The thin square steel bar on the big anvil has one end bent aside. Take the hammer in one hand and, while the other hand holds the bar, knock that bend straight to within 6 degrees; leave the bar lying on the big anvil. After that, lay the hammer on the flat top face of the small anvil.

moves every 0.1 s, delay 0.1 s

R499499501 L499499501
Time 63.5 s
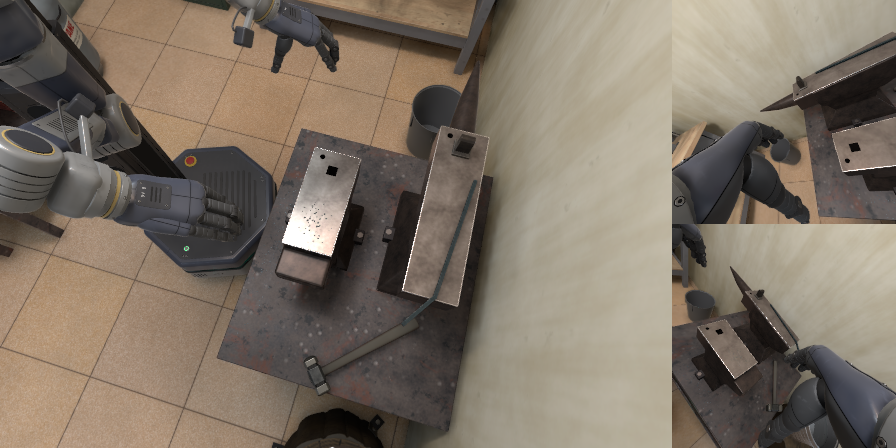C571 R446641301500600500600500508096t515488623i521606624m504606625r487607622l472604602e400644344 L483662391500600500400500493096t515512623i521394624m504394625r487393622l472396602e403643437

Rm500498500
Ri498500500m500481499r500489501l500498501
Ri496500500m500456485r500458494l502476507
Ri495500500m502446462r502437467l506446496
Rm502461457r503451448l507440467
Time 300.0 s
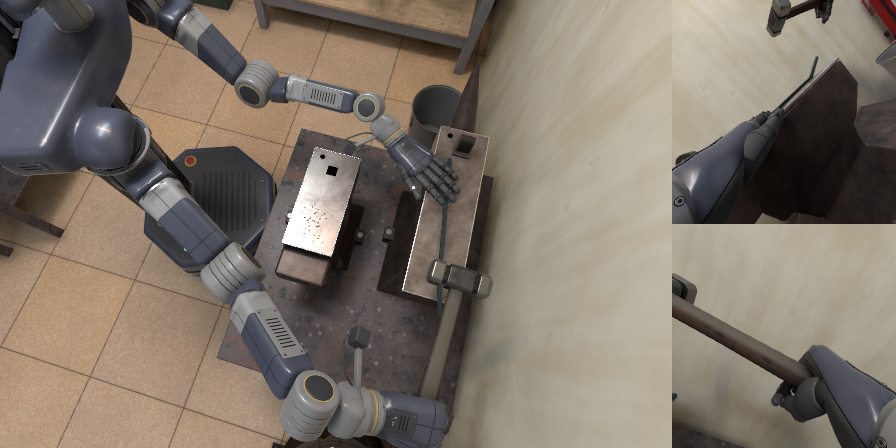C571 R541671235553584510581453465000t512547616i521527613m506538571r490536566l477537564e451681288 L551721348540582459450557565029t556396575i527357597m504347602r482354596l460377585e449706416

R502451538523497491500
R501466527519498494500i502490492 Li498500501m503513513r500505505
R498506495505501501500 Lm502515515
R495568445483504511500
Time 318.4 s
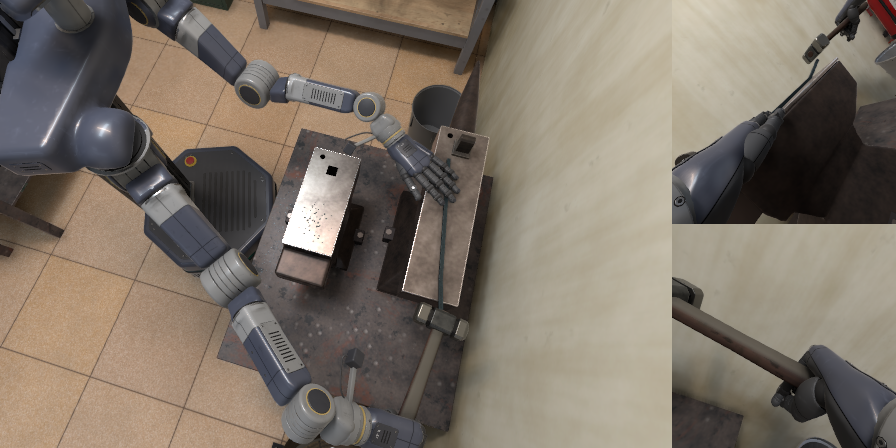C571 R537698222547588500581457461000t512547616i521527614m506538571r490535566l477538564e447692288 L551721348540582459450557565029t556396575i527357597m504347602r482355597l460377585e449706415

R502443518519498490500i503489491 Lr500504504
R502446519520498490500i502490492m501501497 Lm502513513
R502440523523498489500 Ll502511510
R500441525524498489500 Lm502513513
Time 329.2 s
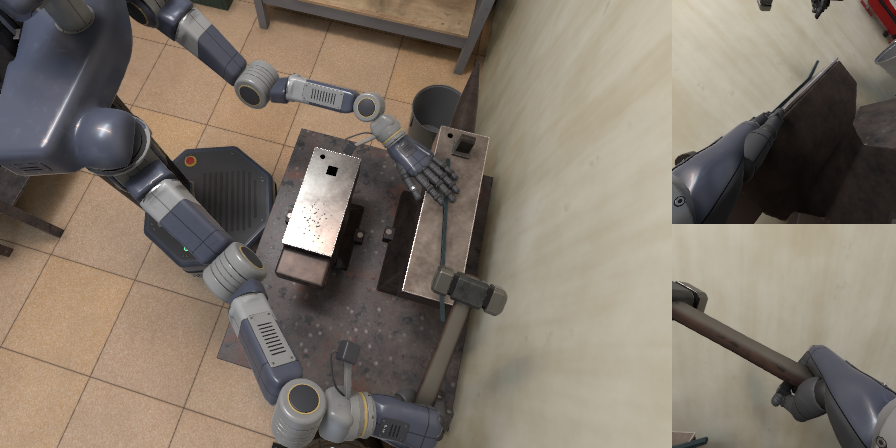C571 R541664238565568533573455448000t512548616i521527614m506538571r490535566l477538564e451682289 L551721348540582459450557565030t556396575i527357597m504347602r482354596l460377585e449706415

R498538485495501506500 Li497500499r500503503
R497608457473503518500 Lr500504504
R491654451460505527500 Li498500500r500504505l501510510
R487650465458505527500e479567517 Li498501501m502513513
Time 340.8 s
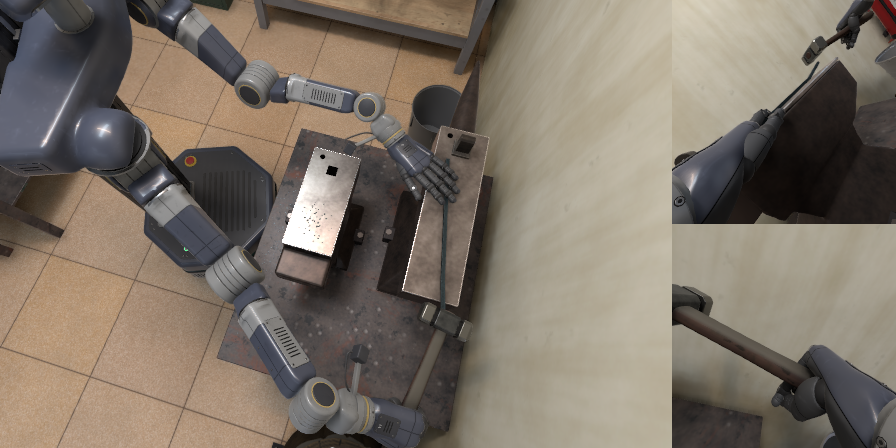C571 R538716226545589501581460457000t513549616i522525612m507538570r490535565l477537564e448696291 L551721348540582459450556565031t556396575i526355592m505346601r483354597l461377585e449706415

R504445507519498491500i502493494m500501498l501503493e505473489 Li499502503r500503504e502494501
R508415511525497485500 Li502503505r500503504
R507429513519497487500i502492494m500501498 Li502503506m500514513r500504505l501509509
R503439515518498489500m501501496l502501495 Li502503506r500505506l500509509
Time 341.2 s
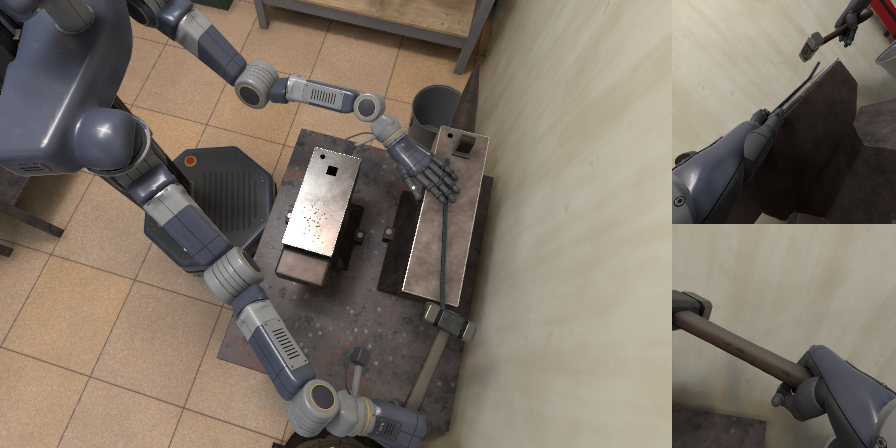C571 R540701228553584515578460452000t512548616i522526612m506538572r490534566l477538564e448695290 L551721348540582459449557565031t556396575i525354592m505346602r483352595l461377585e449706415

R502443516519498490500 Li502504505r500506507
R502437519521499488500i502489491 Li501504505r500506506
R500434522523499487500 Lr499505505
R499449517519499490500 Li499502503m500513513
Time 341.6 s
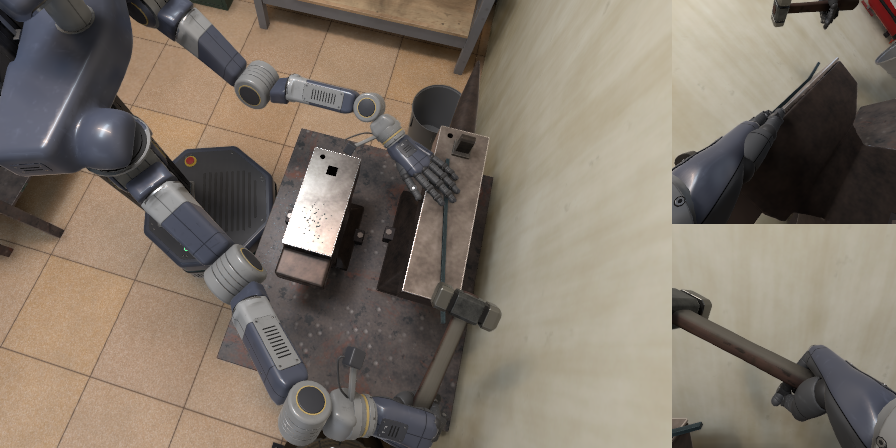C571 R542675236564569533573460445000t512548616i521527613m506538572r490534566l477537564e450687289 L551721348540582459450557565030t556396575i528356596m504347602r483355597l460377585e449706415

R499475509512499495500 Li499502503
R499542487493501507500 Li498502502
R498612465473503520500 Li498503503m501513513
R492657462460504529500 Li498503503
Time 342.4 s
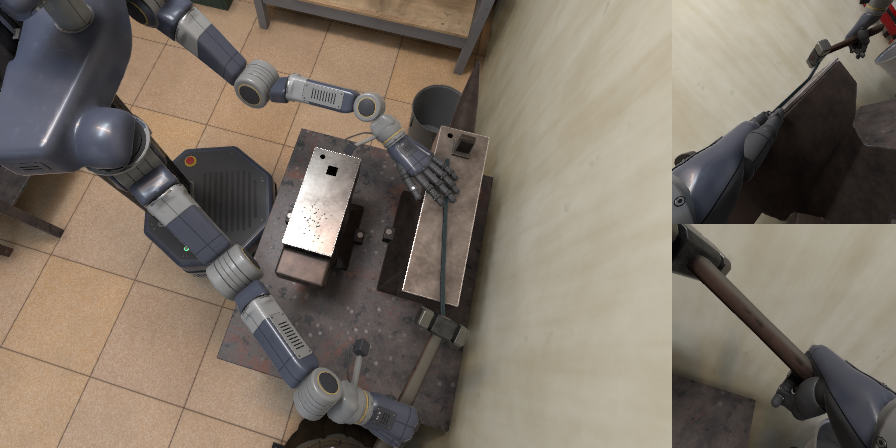C571 R538717225544590501581461456000t512549616i521525613m507539568r491535564l479537564e446703293 L551721348539582459450556565030t556396575i528357597m504346602r482356598l460377585e449706415

R507429513519498487500 Li497502502
R503439515518499489500i503489491m500500497l502502496 Lr501504504l502508509
R502445516519498490500
R502437518521499488500 Lr501503504
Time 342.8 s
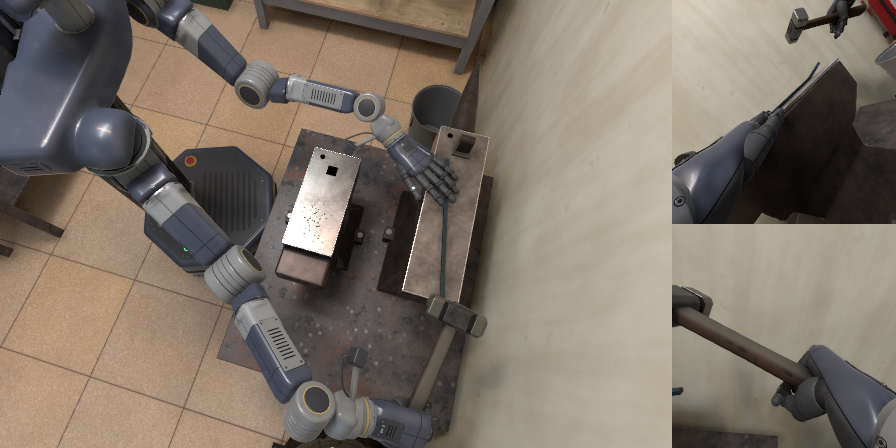C571 R541689232558578524576459449000t512548616i521526613m506538571r490535566l477538564e449690290 L551721348540582459450557565030t556396575i528357597m505346602r482357599l460376584e449706415

R500434521522499488500 Lm500514513
R500450518519499491500 Li496501502l501510510
R500476510512499495500 Lr501502503
R499542487493501507500 Lr501502502l501510510
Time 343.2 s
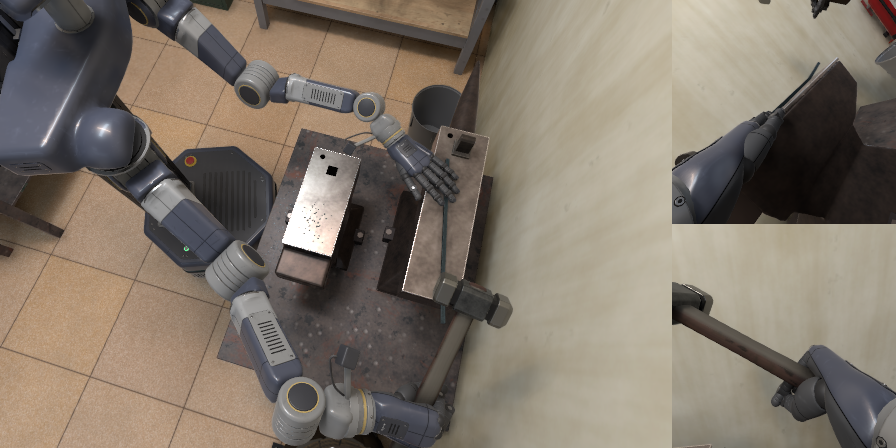C571 R542665240568562540571461441000t512548616i522526613m506538571r490535566l477538564e452683290 L551721348540582459450556565029t556396575i527357597m504347602r482356598l460377585e449706415

R497611464472502520500 Li496500500r501502503
R491656462460503529500
R487652475458504528500e479566520 Ll502509509
R494552495485501510500e489527509
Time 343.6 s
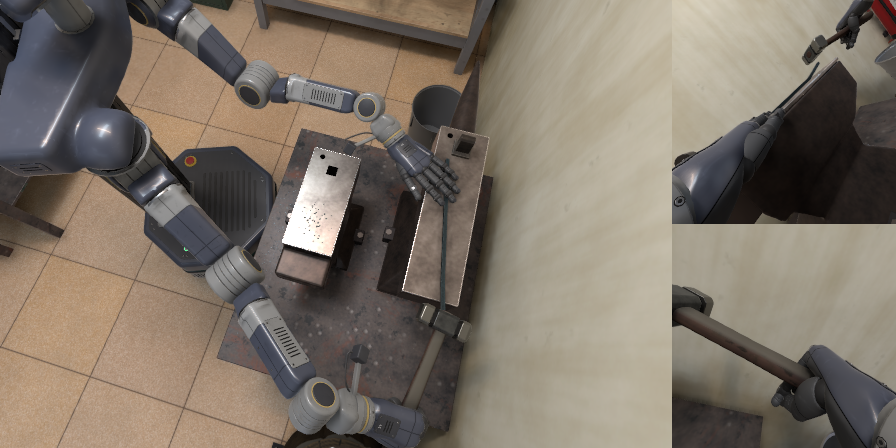C571 R538716226545589502581460457000t513549616i522525613m506538570r490535565l477538565e448696291 L551721347540582459450556565029t556396575i527357597m504347602r482353595l460377585e449706415

R504445507518498491500i502491493m500501498l501502493e504472489 Lr501505506
R509415511525497486500e508458487 Li496500500m502513513
R507429513520498488500e506469493 Lr501505506
R503437515518498489500i502489491m501501497l502501496e503477496 Li496500499m502512512
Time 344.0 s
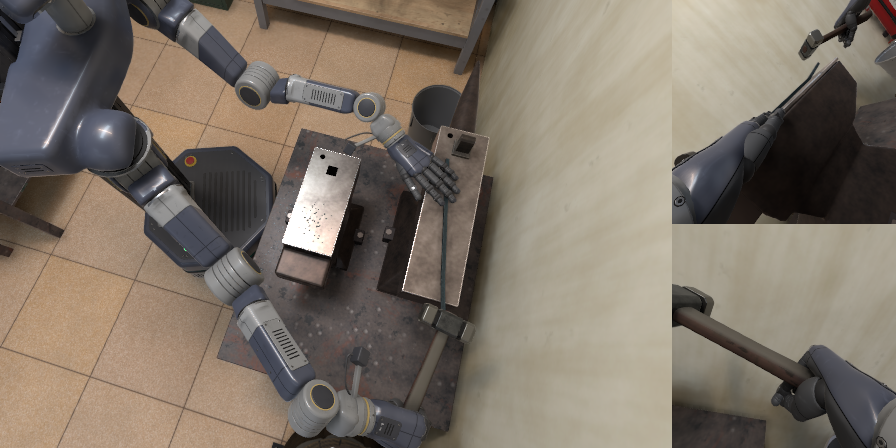C571 R540700228553584515578460452000t512548616i521527614m506538571r490535566l477538564e448695290 L551721348540582459450557565030t556396575i527356597m504347602r482353596l460378585e449707415

R502444516519498489500e504481498 Ll502508509e503492502
R502438518521499488500e504480499 Li496501500r500505505
R501434521523499488500e505480500
R500450517519499491500e504484501 Li496502502r500505504
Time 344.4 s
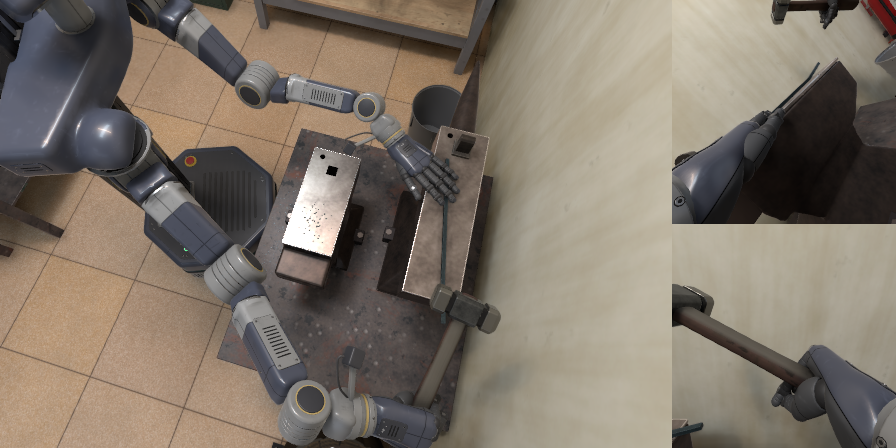C571 R542675236564569533573460444000t512548616i521526613m506538571r490535566l477538564e450687289 L551721348540582459450557565030t556396575i527357596m504347602r483355597l460376584e449706416

R500475509512499495500
R499542487493500507500 Lr500504504
R497612465472502520500 Li496502502r500504504l502510511
R491656462460504529500 Ll502511511
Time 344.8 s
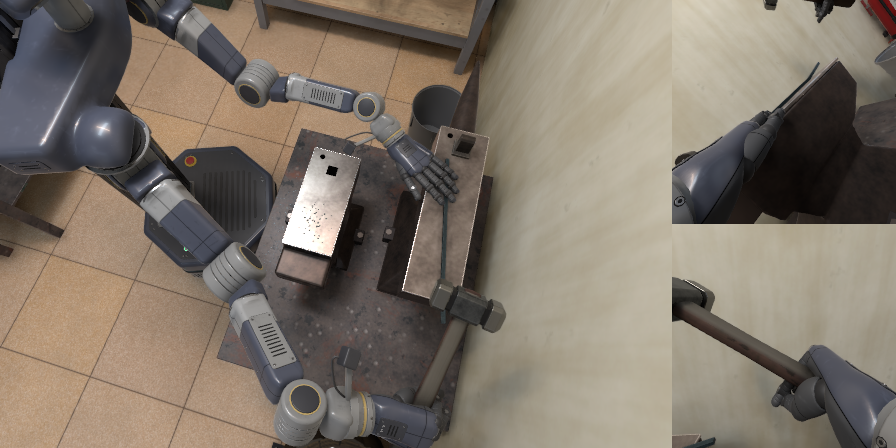C571 R541679235562572531574459446000t512548616i521526613m506538571r490535566l477538564e451685289 L551721348539583459449556565030t556396575i526357597m504347602r482357599l460376584e450706416

R487652475458504528500 Li496502502
R494552495485501510500
R504444507518498491500i502492493m500501498l501502493
R509414511525497485500 Li497502502r501502503l501509509
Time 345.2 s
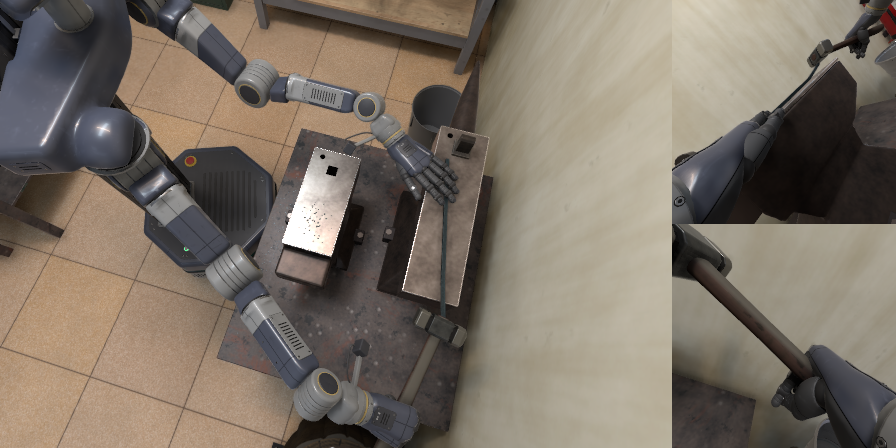C571 R538717225544590501581461456000t512549616i521525613m507539568r491535564l479538564e446703293 L551721348540582459450556565029t556396575i526357597m504347602r482358599l460377585e450706416

R507429513520498487500
R503439515518498489500i502491493m501501496l502501496
R502445516519498490500 Li497501502r501502503
R502438519521499488500
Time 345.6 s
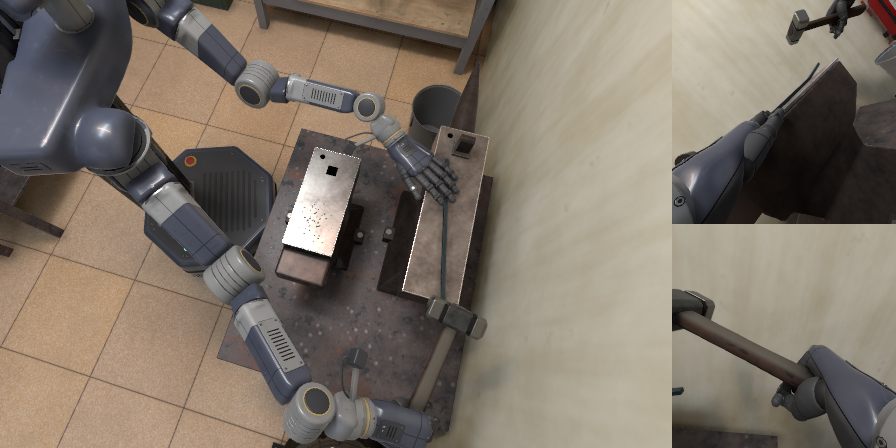C571 R541689232558578524576459449000t512548616i521526613m506538572r490534566l477538564e449690289 L551721348540582459450557565029t556396575i526357597m504347602r482356598l460377585e449706416

R500434522522499488500 Li497502503r501502502
R499449518519499491500 Li497500501r501502503
R500471510513499495500 Lm501512512
R501489504508500497500 Li497500500l501509509
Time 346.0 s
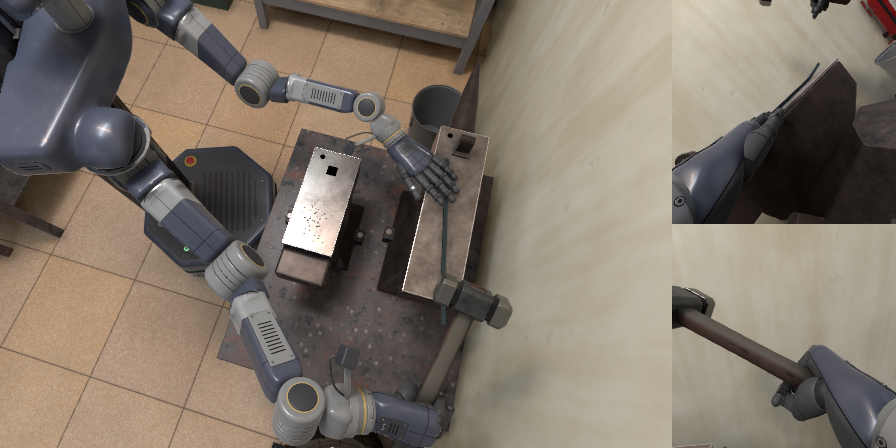C571 R541665240567562540571461441000t512548616i521526613m506538572r490534566l477538564e452683290 L551721348540582459450557565030t556396575i526357597m504347602r482354596l460377585e449706416

Li497503503
Li497504505r501506506
R499497501504500500500 Li497504504r501506507
Li497500499r501504504l501508508
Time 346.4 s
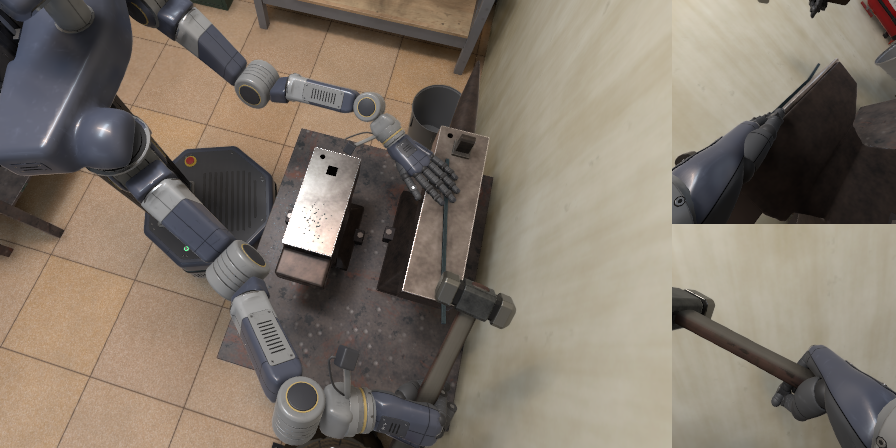C571 R542664241568560542570461441000t512548616i521526613m506538572r490534566l477538564e452683290 L551721348540582459450557565029t556396575i526357598m504347602r483355597l460378586e449706416

hold
Li498499499
R501498502506499499500
R502504502508499500500 Lr500503504
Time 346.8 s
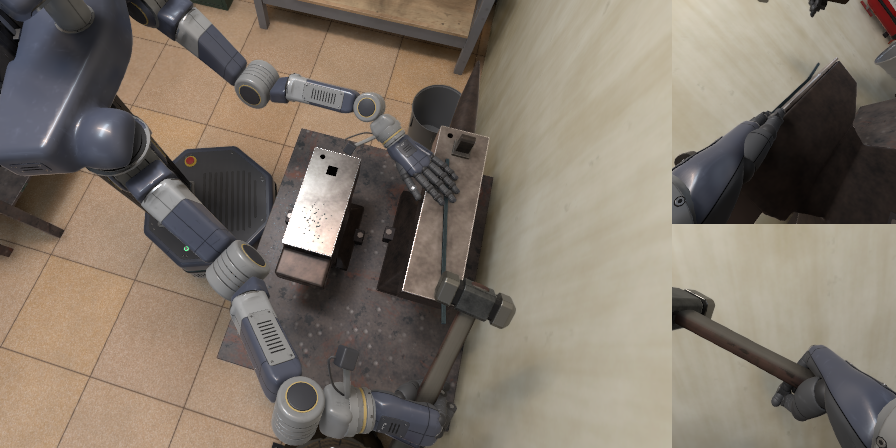C571 R542664241568560542570461441000t512548616i521526613m506538572r490534566l477538564e452683290 L551721348540582459450557565030t556396575i527356597m504346601r483355597l460377585e449706416

R500552486493501509500
R497615466472503520500 Li497501500
R493657465460503529500 Lr501504504
R488653477458503529500 Li498500499r501505505
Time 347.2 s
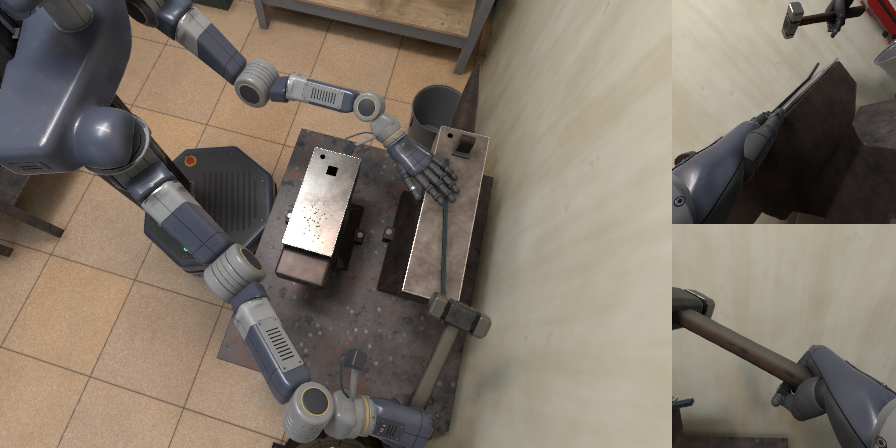C571 R541699231555581521577461450000t512548616i521526613m506538572r490534566l477538564e450689290 L551721348539582459450556565030t556396575i526357597m504346601r482354596l460377585e450706416

R494554495485501510500 Li498501500
R503446506518498491500i502492494m500501498l501502494 Li498500500
R508415511524497485500 Li498499499r501504504
R507428513519498487500i502490492 Li498498499m502513513r501504505
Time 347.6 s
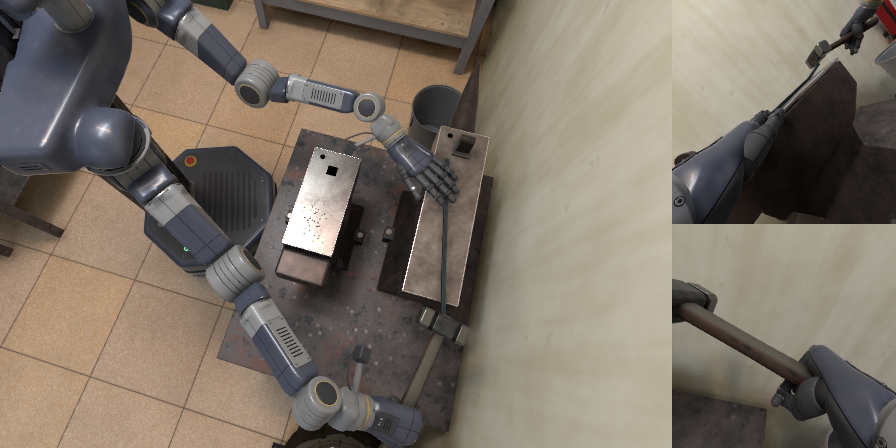C571 R540710228549586513579462452000t512548616i521527614m506538571r490535566l477538564e448697292 L551721348540582459450557565030t556396575i527357596m504346601r482356598l460377585e449706416

R503439513518498489500i503488490m500500497l502501496 Li498499500r500503504
R501444514519499490500e500483495 Li498501501r500504505
R501437518521499488500e501485497 Lm501514513r500504505
R500434521523499488500i502490492e504482500
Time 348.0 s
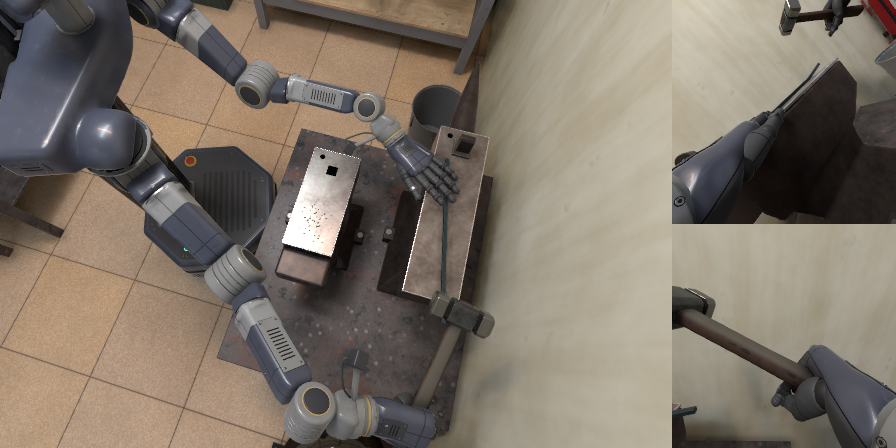C571 R542683235561572532574461445000t512548616i522526613m506538571r490535566l477538564e450689289 L551721348540582459450557565030t556396575i527356596m504346601r482355597l460377585e449707416

R500447517519499490500 Li498501501
R499473509512499495500 Li498501502m502513513r500504505
R499542488493500507500 Lm502514513
R498611467472502519500 Lm502513513r501504505
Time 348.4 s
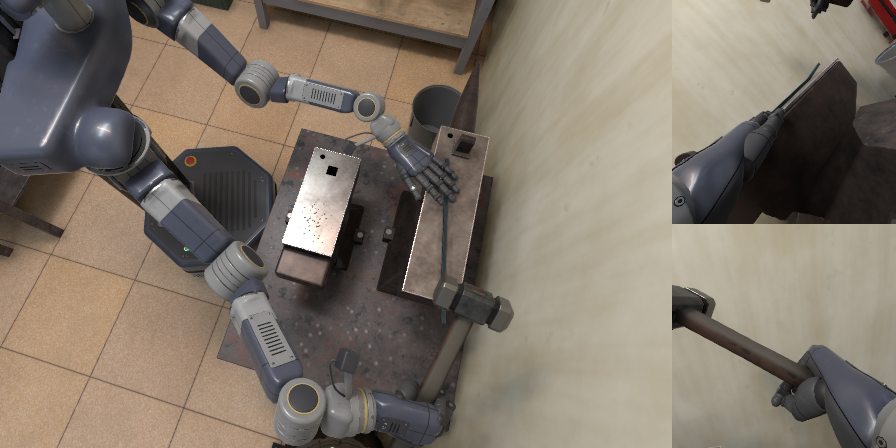C571 R542667240568560543571462441000t512548616i521526613m506538571r490535566l477537564e452684290 L551721348539582459449556565030t556396575i527357597m504347602r482353595l460377585e449706416

R493657465460503529500 Li498501501
R488653477458503529500 Ll501509509
R494553495485501510500 Lr500505506
R503446506518499491500m501501498
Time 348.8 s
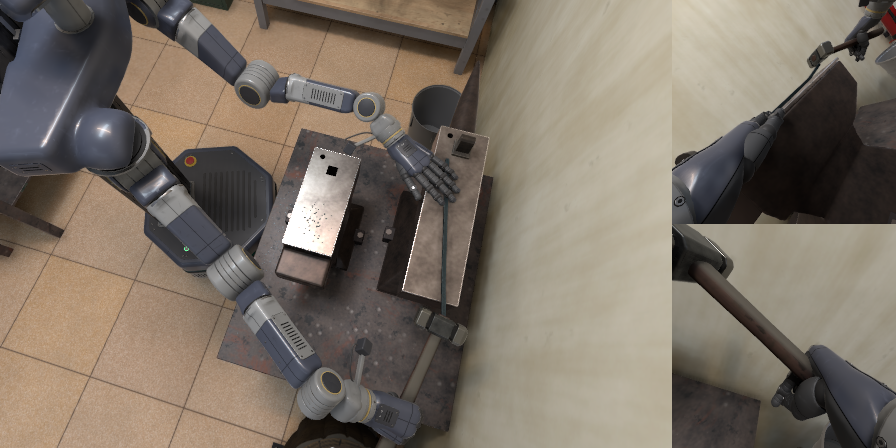C571 R538725227541591499582462457000t513549616i522526613m506538569r491534566l480536568e446702293 L551721348539582459449557565030t556396575i527357597m505347602r483353595l460377585e449706416

R508416510524498486500l501502493 Lr500506506l501509509
R507429512520498487500l501501496
R503438513518499488500 Li497501501r500506505
R501444514519499489500m500501497 Lr500506505
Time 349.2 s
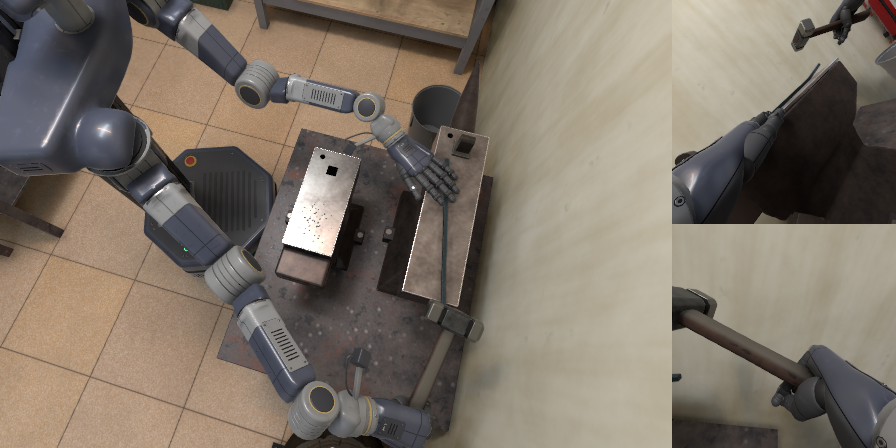C571 R541696231556580523577461449000t512548616i521526613m506538571r490534566l477537564e449692290 L551721348540582459450557565030t556396575i527357597m505347602r482356598l460378585e449706416

R501437518521499488500 Lr500506506
R500434521523499488500
R500448518519499491500
R500474509512499495500 Li497500501
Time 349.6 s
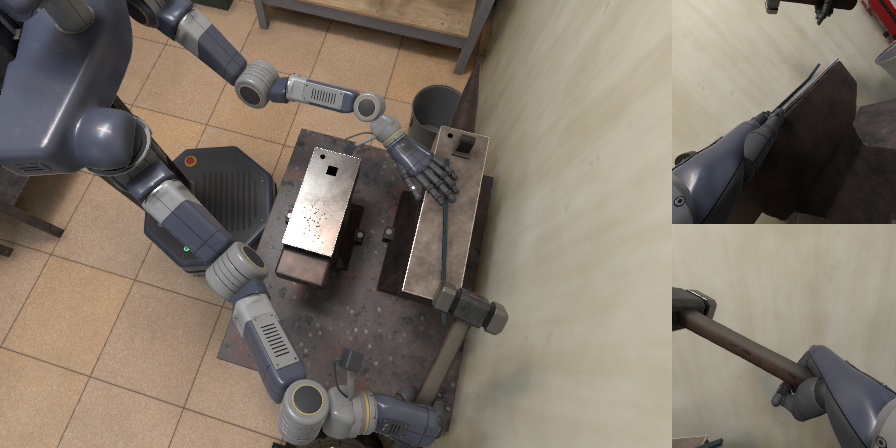C571 R542669240567562541571462441000t512548616i521526613m506538571r490534566l477537564e452685290 L551721348540582459450557565030t556396575i527357597m505347602r482357599l460378585e449706416

R499541488493500507500 Ll501508509
R497611466472502520500 Lr501505505
R492657464459503529500 Li497500499
R488653477457503528500 Li497500500
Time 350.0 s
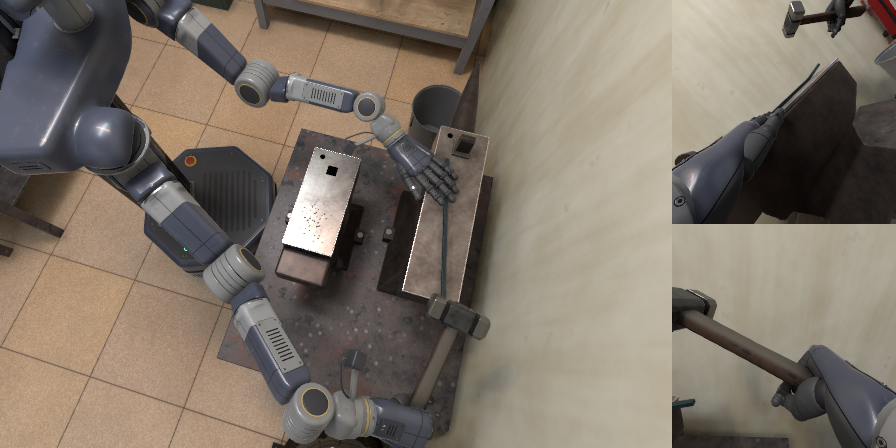C571 R541699231554581521578461450000t512548616i521526613m506538572r490534566l477537564e450689289 L551721348539582459449556565030t556396575i527356597m504347602r482357599l460376584e450706416

R494554495485501510500 Li497500499m501513513r501504505
R504446506518499491500m500501498l501502494 Li497500500
R508416510525498486500m500501498l501503494 Li497500499
R507428512520498487500m500501497l501501496 Lr501502503
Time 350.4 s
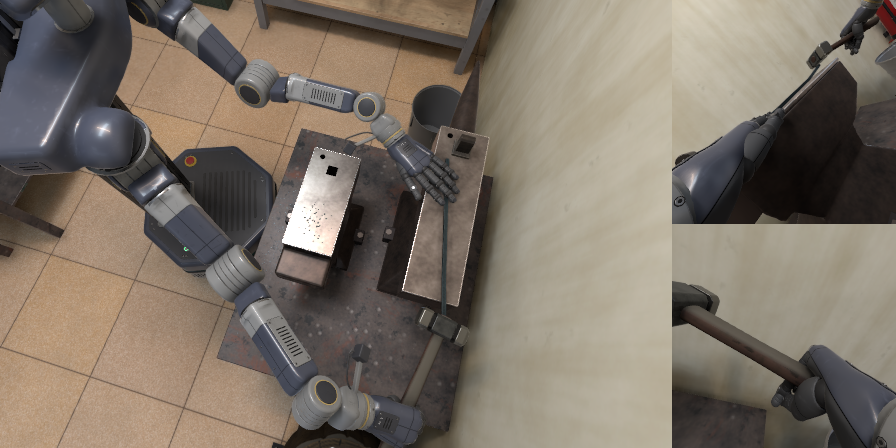C571 R540710228549586513579462453000t512548616i521526613m506538572r490534566l477538564e448698292 L551721348540582459450557565030t556396575i527357598m504347602r482357599l460376584e450706416

R503438513518499489500m501500496 Li497500499
R501445515519499490500 Li497499498r501502503
R501438518522499488500 Lr501502503
R500433521523499488500e502483498 Li497499497r501502502l502510510
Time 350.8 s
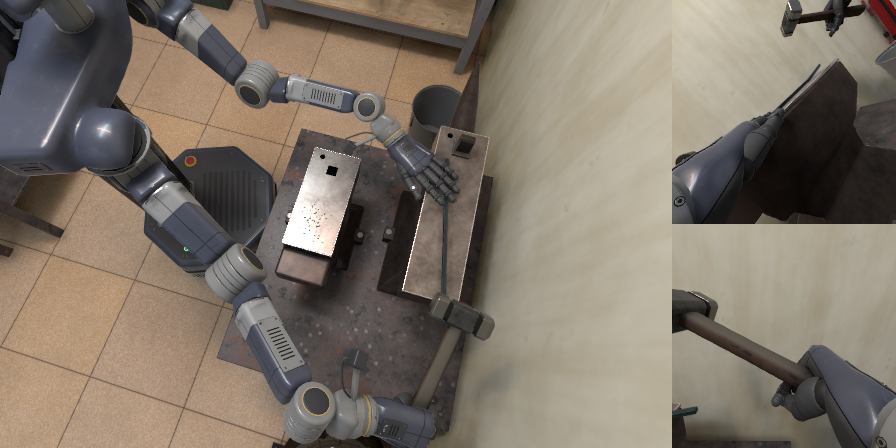C571 R542683235561572532574461445000t512548616i521526613m506538572r490534566l477537564e450689290 L551720348540582459450557565029t556396575i527357598m504347602r482354596l460376585e449706416

R500447517518499490500 Li497499496r501504505
R500474509511499495500 Li498498495r501505506
R500542488493500507500 Li498496493m502512512r501505505
R498611467473502519500 Li498497494r501505505l501508508
